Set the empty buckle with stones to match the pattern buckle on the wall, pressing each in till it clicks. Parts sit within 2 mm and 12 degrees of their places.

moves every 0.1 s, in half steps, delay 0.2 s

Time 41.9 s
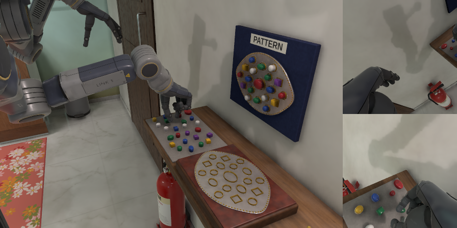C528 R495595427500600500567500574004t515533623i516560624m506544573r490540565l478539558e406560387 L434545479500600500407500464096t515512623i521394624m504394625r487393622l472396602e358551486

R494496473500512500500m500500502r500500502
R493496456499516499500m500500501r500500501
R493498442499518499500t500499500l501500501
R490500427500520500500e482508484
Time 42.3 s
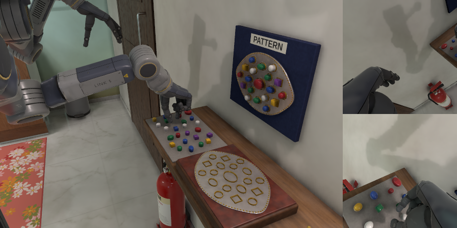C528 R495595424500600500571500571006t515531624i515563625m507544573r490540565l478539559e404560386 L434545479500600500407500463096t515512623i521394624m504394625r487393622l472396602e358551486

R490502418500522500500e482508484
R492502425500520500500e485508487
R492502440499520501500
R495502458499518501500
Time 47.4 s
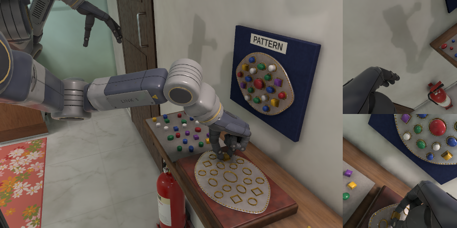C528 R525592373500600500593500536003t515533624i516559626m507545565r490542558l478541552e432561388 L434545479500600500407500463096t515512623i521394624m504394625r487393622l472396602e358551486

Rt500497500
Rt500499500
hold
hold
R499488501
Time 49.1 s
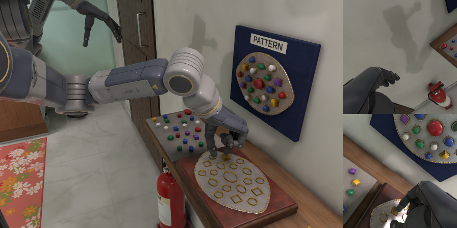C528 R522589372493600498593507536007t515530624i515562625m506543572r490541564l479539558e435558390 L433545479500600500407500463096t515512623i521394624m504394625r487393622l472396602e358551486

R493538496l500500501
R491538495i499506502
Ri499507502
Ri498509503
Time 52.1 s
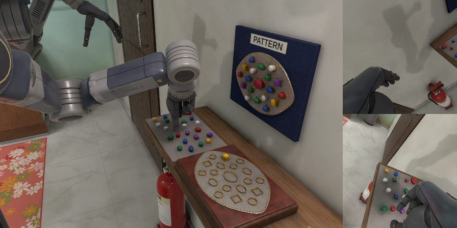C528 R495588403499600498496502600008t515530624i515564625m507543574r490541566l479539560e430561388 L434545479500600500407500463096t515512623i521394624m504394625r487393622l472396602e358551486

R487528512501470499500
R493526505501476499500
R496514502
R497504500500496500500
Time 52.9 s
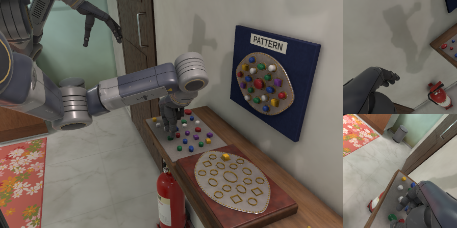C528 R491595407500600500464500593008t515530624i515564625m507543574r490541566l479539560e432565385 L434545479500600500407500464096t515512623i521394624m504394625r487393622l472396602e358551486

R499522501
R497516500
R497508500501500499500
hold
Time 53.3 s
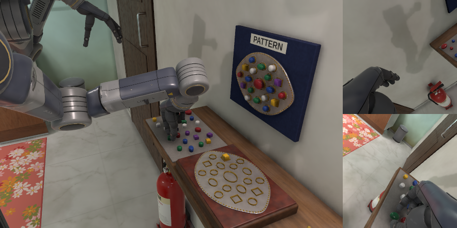C528 R492599407500600499464500593008t515530624i515564625m507543574r490541566l479539560e431565385 L434545479500600500407500463096t515512623i521394624m504394625r487393622l472396602e358551486

hold
Rt500504500i500496500
hold
Rt500505500i500495500
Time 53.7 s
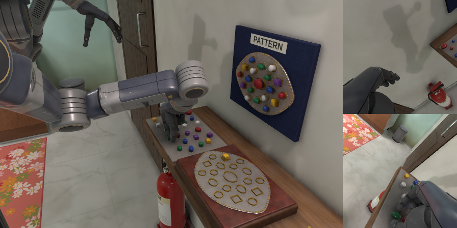C528 R492600407500600500464500593008t515530624i515564625m507543574r490541566l479539560e431566385 L434545479500600500407500463096t515512623i521394624m504394625r487393622l472396602e358551486

Rt500504500i501494500
Rt500504500
Rt500503499i501495498l500500499
R499502499t500506498i501492497m500500497r500500497l501500497
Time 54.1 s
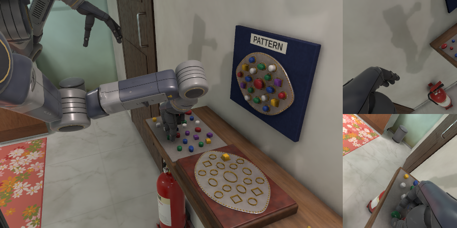C528 R492599407500600501464499593003t515534625i515561626m507543574r490541566l479539560e431566385 L434545479500600500407500463096t515512623i521394624m504394625r487393622l472396602e358551486

R499490499499506501500
R500474497500512500500t501509498i501491498m500500497
R505460491499522499500m500500497r499500497l501500497
R516456482499532499500t501507498i501494498m500500497
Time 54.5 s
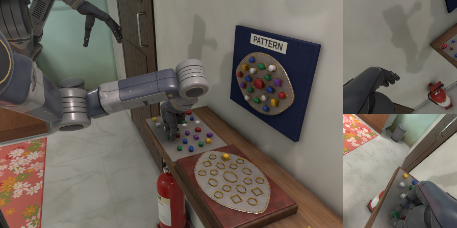C528 R492598407499600500467499594002t515534624i516559625m507543572r491540563l479539557e431566385 L434545479500600500407500464096t515512623i521394624m504394625r487393622l472396602e358551486

R525464472500536500500t501505498i501495498m500500497r500500497l500501498e515480513
R532474464500536500500r500501498e520482510
R536482460500538500500r500501499e524488506
R537486458500538500500t501506499e524490503
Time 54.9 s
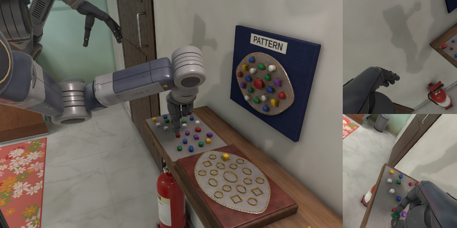C528 R497590402500600500490500600002t515534624i516559626m507543568r490540560l479539554e432562387 L434545479500600500407500463096t515512623i521394624m504394625r487393622l472396602e358551486

R537490458499536499500e526492501
R536492460499536499500e524492500
R537494458500538500500e524492500
R537494458500538500500e524492500
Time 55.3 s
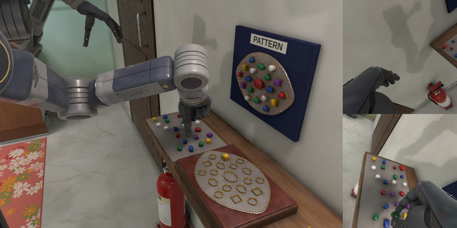C528 R506587392500600500519500598002t515534625i516559625m507543568r490541560l479540554e436560388 L434545479500600500407500464096t515512623i521394624m504394625r487393622l472396602e358551486

R537496458499536499500e524494500
R537498458499536499500e524494500
R537498458500538500500e524494497
R537500458500538500500e524492497
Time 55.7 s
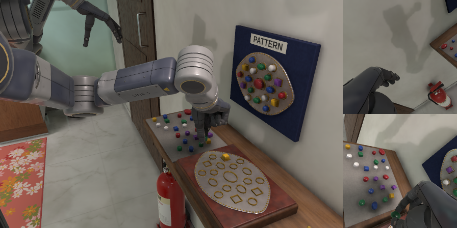C528 R515586383500600500546500589002t515534625i516559626m507543568r490541560l479540554e440559389 L434545479500600500407500464096t515512623i521394624m504394625r487393622l472396602e358551486

R537500458499536499500e523492499
R537502458499536499500e524494497
R536502460499536499500e522494496
R537504458499536499500e522494496
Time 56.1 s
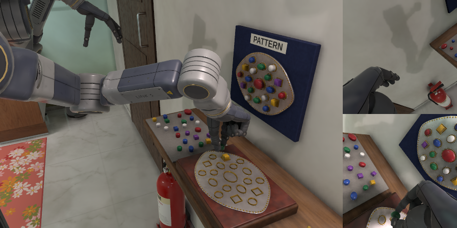C528 R524586373500600500569500572002t515534625i516559626m507543568r490541560l479540554e444557388 L434545479500600500407500464096t515512623i521394624m504394625r487393622l472396602e358551486

R537506458500538500500
R535510461500536500500
R523514475500530497500
R511518485500524497500
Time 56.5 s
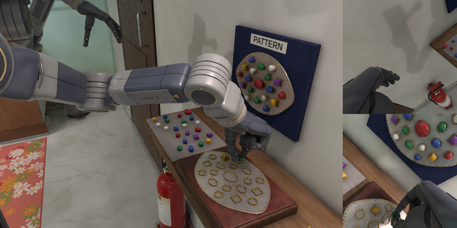C528 R533587364499600500587501550002t515534625i516559626m507543568r490541560l479540554e449556388 L434545479500600500407500463096t515512623i521394624m504394625r487393622l472396602e358551486

R501510496499514499500
hold
hold
R499506499
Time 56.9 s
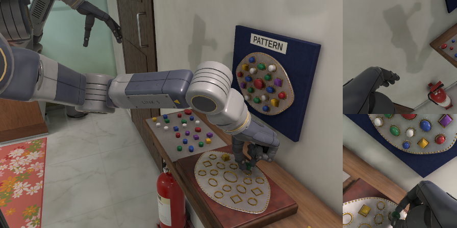C528 R535590361500600500593500536002t515534625i516559626m507543568r490541560l479540554e448557387 L434545479500600500407500463096t515512623i521394624m504394625r487393622l472396602e358551486

R499512499500502500500
R500512500500504500500
R499506501t501505499i500496500
Rt500502500i500499500
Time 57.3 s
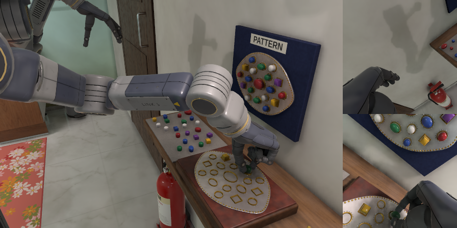C528 R536592360500600500594500535002t515534625i516559625m507543568r490541560l479540554e448557387 L434545479500600500407500463096t515512623i521394624m504394625r487393622l472396602e358551486

R497502500t500499500i500501500
Rt500498500i500502499
Rt500497500i500504500
Rt500496500
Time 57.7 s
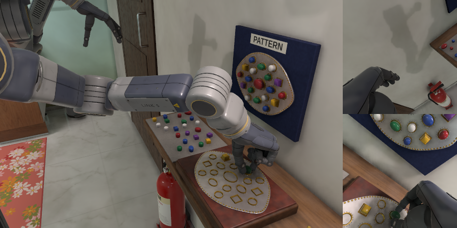C528 R536592360500600500594500535003t515534625i516560626m507543568r490541560l479540554e447558387 L434545479500600500407500463096t515512623i521394624m504394625r487393622l472396602e358551486

Ri500502500
Rt500496500i499502500
hold
hold
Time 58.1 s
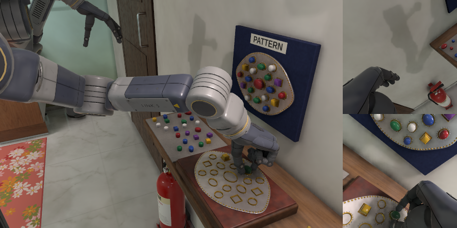C528 R536593360500600500594500535008t515530625i516563625m507543568r490541560l479540554e447558387 L434545479500600500407500463096t515512623i521394624m504394625r487393622l472396602e358551486

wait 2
R499488501
R496478502e512484505
R486476498497500506500m500500502r500500502l500500502
R477482496495500512500t500501500m500501503r500499504
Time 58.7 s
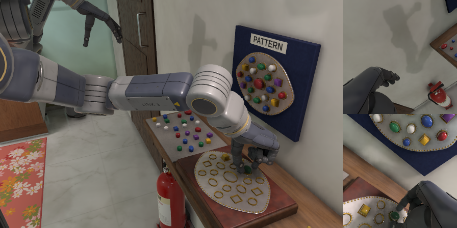C528 R536591360500600500594500535010t515528625i515564626m507543568r490541560l479540554e448557387 L434545479500600500407500463096t515512623i521394624m504394625r487393622l472396602e358551486

R480490495496502510500m500501504r500499505
R486498498498500509500i500499500r500499503l500500502
R492504500r500500502
R497508500m499500502l500500502
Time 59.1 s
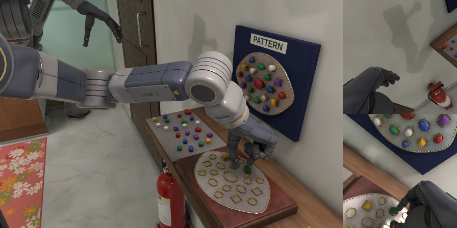C528 R532588359493600498594507534010t515529625i515565626m507544571r490540564l479540556e449554388 L434545479500600500407500463096t515512623i521394624m504394625r487393622l472396602e358551486

R497514500
R497518500r500500501l500500501
R496526499m500500501
R497532497i500503501l501500501
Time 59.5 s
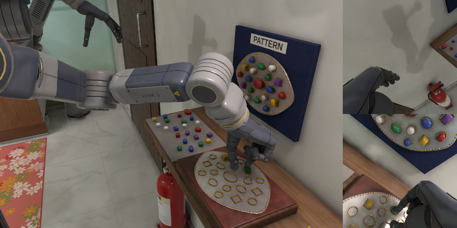C528 R532589359493600498594508535009t515529625i515562625m506544573r490540566l478540558e449555388 L433545479500600500407500463096t515512623i521394624m504394625r487393622l472396602e358551486

R494536497i499505501
R493538496i499507502l501499501
R490538496i499509503
Ri498511504
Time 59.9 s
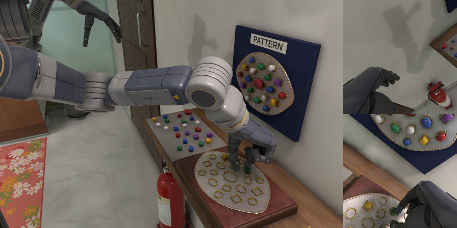C528 R533590360495600498594505534007t515529625i516558623m506544574r490540566l479540559e449556387 L433545479500600500407500463096t515512623i521394624m504394625r487393622l472396602e358551486

Ri498512504
Ri498514504
R490534496i498515504
R489514498i498516505e504496501
R489494501496500507500t500501500i498513504e506488505
R487486515i499508502e495488509
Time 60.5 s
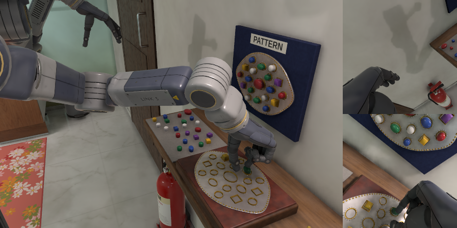C528 R533590360495600498594506534007t515529625i516559623m506544574r490540566l479539560e449556387 L433545479500600500407500463096t515512623i521394624m504394625r487393622l472396602e358551486

R481482534i499502500
R470482554500502497500i500495499
R464488570
R459496582501502496500i501496499e433498515
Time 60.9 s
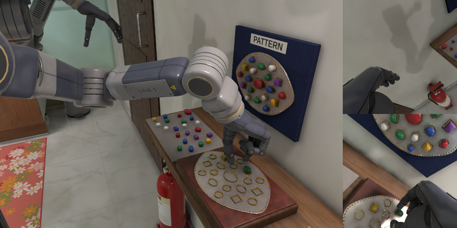C528 R529587364492600497594508534011t515530625i515568627m506544574r490540566l479539560e446554390 L434545479500600500407500464096t515512623i521394624m504394625r487393622l472396602e358551486

R457500590501504496500
R454502596
R454506596500502497500
R457512590501502496500e439502496
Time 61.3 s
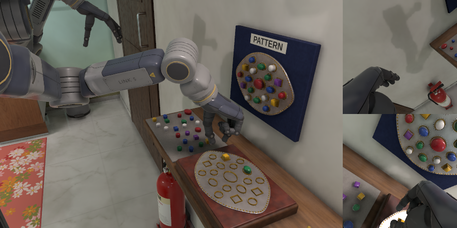C528 R522586380495600498595505532009t515530625i515564626m506544574r490540566l479539560e430554393 L434545479500600500407500464096t515512623i521394624m504394625r487393622l472396602e358551486

R461516580501502496500
R470524564503504497500
R478532545503504497500
R486532525501502496500
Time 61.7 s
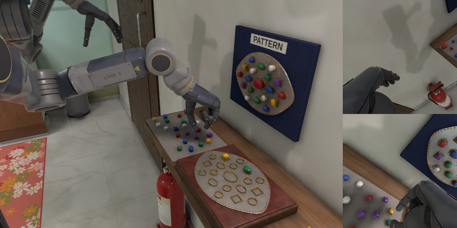C528 R513589402498600499595502530009t515530625i516563626m506544574r490540566l479539560e415555392 L434545479500600500407500464096t515512623i521394624m504394625r487393622l472396602e358551486

R492526509
R496516502
hold
hold
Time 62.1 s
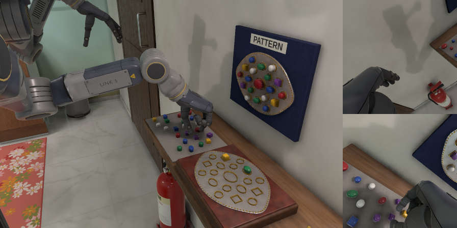C528 R511595406500600500596500529009t515530625i516563626m506544574r490540566l479539560e410559388 L434545479500600500407500464096t515512623i521394624m504394625r487393622l472396602e358551486

hold
R499510501
R499520501500502500500
R497520500
R497514500
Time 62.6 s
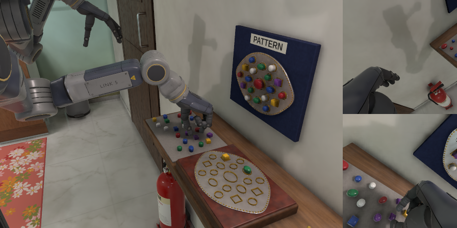C528 R511596406500600500596500529009t515530625i516563626m506544574r490540566l479539560e410560388 L434545479500600500407500464096t515512623i521394624m504394625r487393622l472396602e358551486

R497508500
hold
hold
Rt500506500i500495500
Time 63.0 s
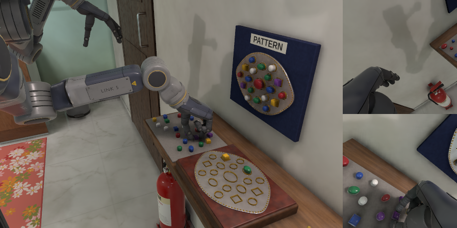C528 R511600406500600500596500528008t515530625i516563626m506544574r490540566l479539560e410561387 L434545479500600500407500463096t515512623i521394624m504394625r487393622l472396602e358551486

hold
Rt500506500i500494500
Rt500506500i501494500
Rt500505498i501495498r500500499
Rt500509497i501492497m500500497r500500497l500500498
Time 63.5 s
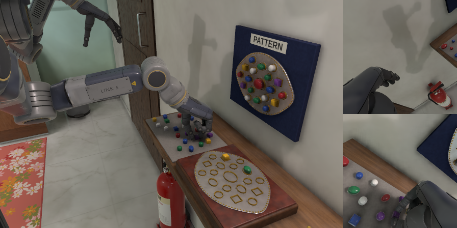C528 R511599406500600500596500528003t515534625i515560626m506544574r490540566l479539560e410561387 L434545479500600500407500463096t515512623i521394624m504394625r487393622l472396602e358551486

R497496500l500500497e506492505
R497484500t501510497i501491498m500500497r500500497e506486511
R498468496501498499500m500500497r500500497l501500497
R499454486
